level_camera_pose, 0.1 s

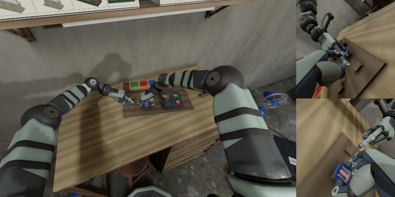R -10 563 448, 3 100 -1, -100 3 0, 18, tips 14 18 91, 14 58 91, 5 38 53, -8 36 48. L -135 544 448, 28 96 2, -96 28 -3, 0, tips 27 -65 79, 24 -93 102, 5 -34 54, -8 -32 49. Base. Head -8 48. Camera 589, 0 75 67, 100 0 0
R497641362503600499400503500018t500500500i500500500m500500500r500500500 L466636362528596502404528497000t500500500i500500500m500500500r500500500 B500500500 E500500

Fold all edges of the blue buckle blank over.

R497641362503600499400503503002t500506498i501494498 Lm500500501
